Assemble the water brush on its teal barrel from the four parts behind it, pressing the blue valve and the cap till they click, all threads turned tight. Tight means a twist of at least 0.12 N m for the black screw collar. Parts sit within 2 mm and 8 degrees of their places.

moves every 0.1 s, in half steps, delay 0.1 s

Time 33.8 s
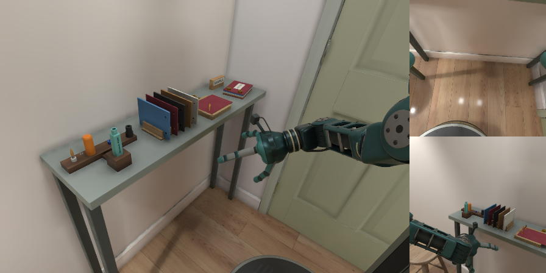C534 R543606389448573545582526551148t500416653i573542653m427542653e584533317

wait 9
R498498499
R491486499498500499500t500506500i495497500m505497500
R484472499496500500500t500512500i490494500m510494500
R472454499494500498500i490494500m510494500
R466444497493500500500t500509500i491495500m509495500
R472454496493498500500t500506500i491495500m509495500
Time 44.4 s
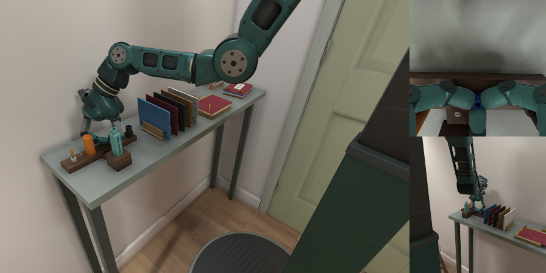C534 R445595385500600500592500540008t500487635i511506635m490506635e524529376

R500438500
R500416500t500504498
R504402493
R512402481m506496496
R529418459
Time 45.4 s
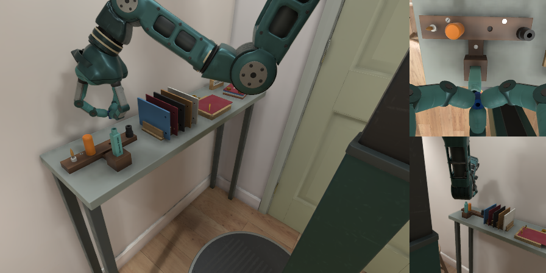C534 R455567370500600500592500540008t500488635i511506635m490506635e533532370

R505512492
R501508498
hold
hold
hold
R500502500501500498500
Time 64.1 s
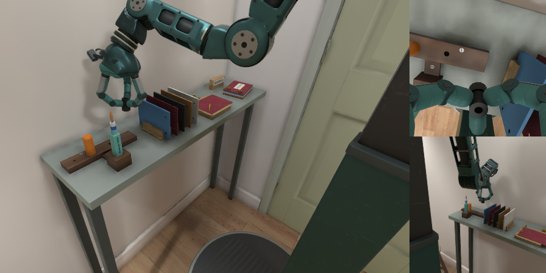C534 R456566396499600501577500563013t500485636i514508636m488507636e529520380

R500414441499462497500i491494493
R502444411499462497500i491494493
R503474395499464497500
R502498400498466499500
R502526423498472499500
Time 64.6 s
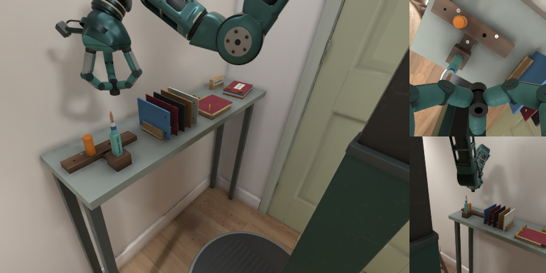C534 R456553375500600501553499585013t500486636i514508636m488507636e525519375

R501544451498476499500
R501544477500484500500
R503532492499490502500
R502518501
R502508501
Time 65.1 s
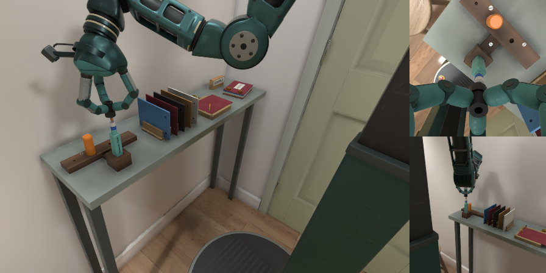C534 R456562368500600500541500591013t500486636i514508636m488507636e526520373

hold
hold
hold
R498508503
R500514504
R501518503
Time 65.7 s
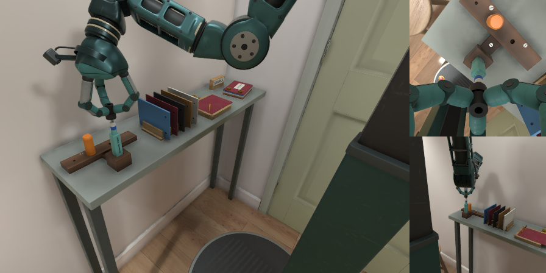C534 R456563369500600500542500591013t500486636i514508636m488507636e527520373

R502520501i491493493m509495494
R500518500t500506497i491493493
R500512500i491493493
R500510500i491493493
R502508501i491493493
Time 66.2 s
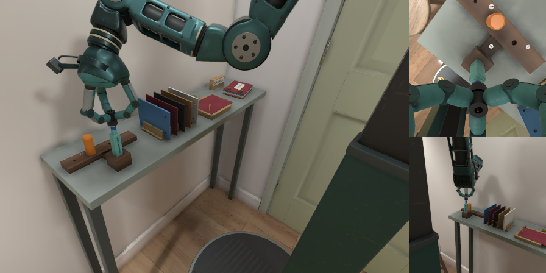C534 R456567369500600500542500591013t500486636i514508636m488507636e527520373

R500508500i491493493
R500506500i491493493
R500504500i491493493
Ri491493493
Ri491493493
Ri491493493
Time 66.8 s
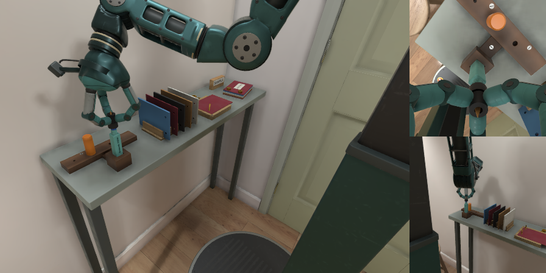C534 R456569369500600500542500591013t500486636i514508636m488507636e528521373

Ri491493493
R500504500i491493493
R500510500i491493493
R500514500i491493493
R500514500i491493493
R500514500i491493493
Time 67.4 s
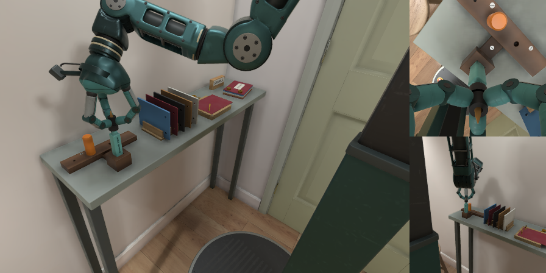C534 R456571369500600500542500591013t500486636i514508636m488507636e528521373

R500512500i491493493
Ri491492493
Ri491492493
Ri491492493
Ri491492493
R500502500500506500500i491492493
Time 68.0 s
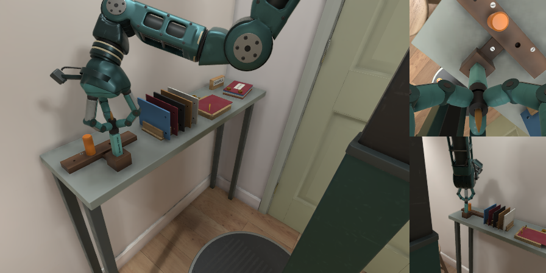C534 R456572369500600500542500591013t500486636i514508636m488507636e528521373

R500502500500536500500i491492493
R500502500500570500500i491492493
R502502501500588500500i491492493m508494494
R502502501500592500500t500504497i493494495m506495495
R500502500500594500500t500501499i498498498m502498498
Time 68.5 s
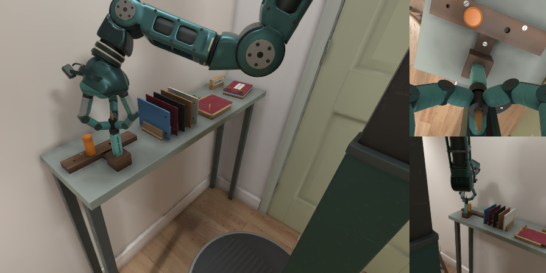C534 R456572369501600500584499555013t500486636i514508636m488507636e535523370

R498500499502588501500t500499500i501500500m499500500
R498500499501556503500t500499500
R498500499501516503500t500498500i501501500m498501500
R502498501500460500500t500497500i502501500m498501500
R502496501501414498500t500496500i503502500m497502500
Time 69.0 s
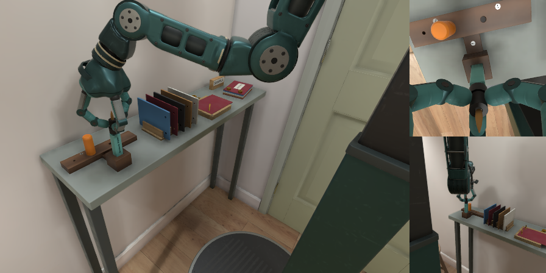C534 R456572369500600500596499527018t500483636i515509636m486508636e538524369

R499498502500388500500
R497498501498384499500i501500500
R497500501498382499500
R497498501498384499500
R498500499498382499500
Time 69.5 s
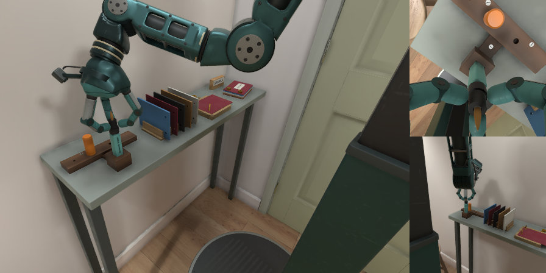C534 R456572369501600501529499596023t500480636i517510636m483510636e526520373

R498498499498390499500t500503501i498499501m502499501
R500500500498428499500t500505501i496498501m504498501
R500500500500478500500
R500502500500540500500t500505500i495497500m505497500
R500502500502588501500t500499500i498499500m501500500
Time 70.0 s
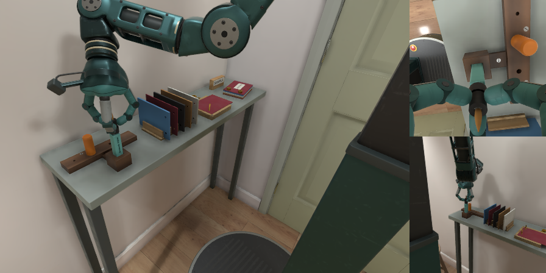C534 R456572369500600500487500599015t500484637i514508637m486508637e518516374

R502504501500614500500t500502498i496498497m504497497
R502502501500618500500t500505496i492496494m508495494
R500502500499618502500t500508495i490494492m511494492
R500502500502616501500t500505497i493496495m508496495
R500500500502616501500t500501499i498499499m502499499
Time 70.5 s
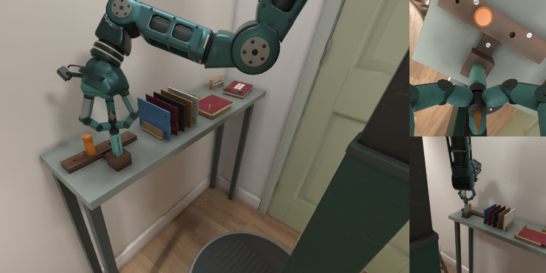C534 R456573369501600500577499563013t500485636i513507636m487507636e534523371

R501500498501608503500t500499501i501501501m499501501
R501500498501572503500t500498501i502501501m498501501
R500498500500524500500t500497500i502501500m498501500
R500498500500460500500t500497500i503502500m497501500
R500498500500412500500t500497500m497502500
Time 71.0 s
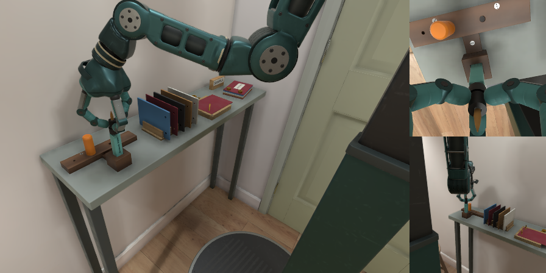C534 R456572369500600500596499527018t500482636i515509637m485509637e538524369

R500500500500388500500t500498500i503502500
R497498501498384499500
R497498501498384499500
R497500501500384500500m500500499
R500500500500384500500
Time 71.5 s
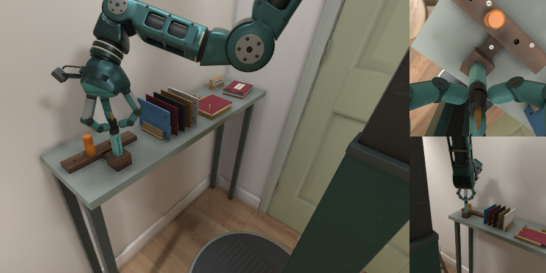C534 R456572369500600501528499596024t500480636i518510637m483510637e526520373

R500500500498392499500t500504500i497498500m503498500
R500498500498428499500t500505500i495497500m504498500
R500500500498478499500t500505500m504498500
R500502500500540500500t500504500i495497500m505497500
R500504500502588501500t500499500i498499500m501500500
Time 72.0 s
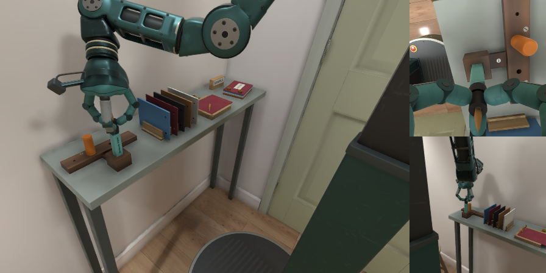C534 R456572369500600500488500599015t500485637i514508637m486508637e519517375

R502504501500612500500t500501498i496498497m504498497
R502502501500618500500t500504496i493496494m507496494
R500502500500618500500t500508495i490494492m510494492
R498500499502610501500t500507496i491495493
R500500500501570503500m509495494
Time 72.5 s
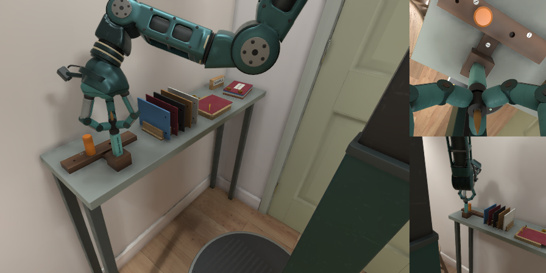C534 R456573369501600500576499565012t500485635i512507636m487507635e534523371

R501500498501528503500
R500500500
hold
R500500500500508500500t500504498i493496496m507496496
R500500500500546500500t500502499i498499499m502498499
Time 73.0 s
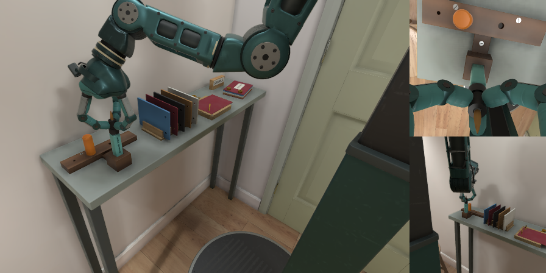C534 R456573369500600500585500553013t500485635i512507636m487507635e536523370

R502500501500580500500t500499500i501500500m499500500
R500500500499566502500i501501500
R500498500499522502500t500498500i502501500m498501500
R500498500500462500500t500497500m498501500
R500498500501412498500i502501500m498501500
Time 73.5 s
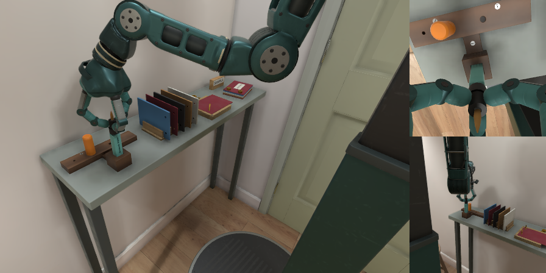C534 R456572369500600500596500527017t500483636i515508636m485509636e538524369

R499498502501388498500i502501500
R497498501498382499500t500499500i502501500m498501500
R498500499497384501500i502501500
R498500499497384501500
R500500500500384500500
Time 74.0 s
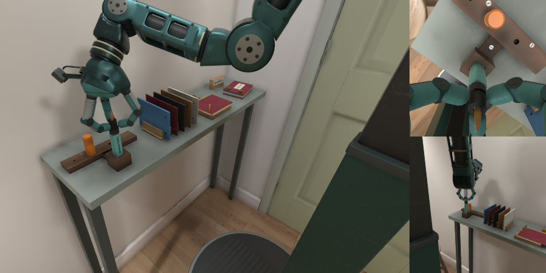C534 R456572369500600500529500596022t500481636i517510636m483510636e526520373

R497498501500390500500t500503501i498499501m502499501
R498498499498428499500t500505501i496498501m504498501
R500500500498478499500i496498500m504498500
R502502501501540498500t500504500i495497500m505497500
R502504501503588499500t500499500i495497500m501500500
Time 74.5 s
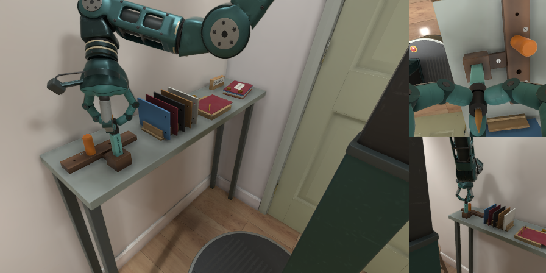C534 R456572369500600500488500599015t500485637i514508637m486508637e519516375

R502504501500612500500t500501499i498499499m502499499
R502502501499616502500t500504497i495497495m506496495
R502502501500616500500t500508495i492495492m510494492
R500502500502618501500t500506496i493496494m508495494
R500502500502618501500t500501499i498499499m502499499
